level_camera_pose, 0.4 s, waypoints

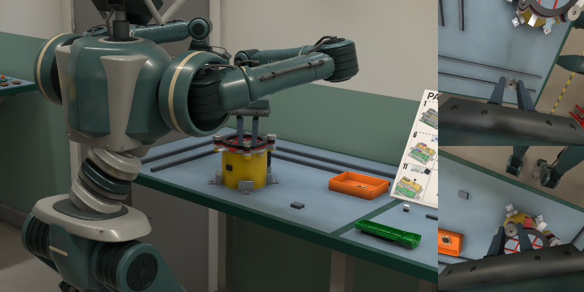R 78 519 1831, 0 100 1, -99 0 16, 25. L -51 464 2075, -1 100 0, -68 0 -73, 25. Base. Camera 659, 0 28 96, 100 -1 0
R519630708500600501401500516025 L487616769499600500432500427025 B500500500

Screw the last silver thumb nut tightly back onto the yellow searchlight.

R520630708501600501459500591022 L487616769499600500432500427000
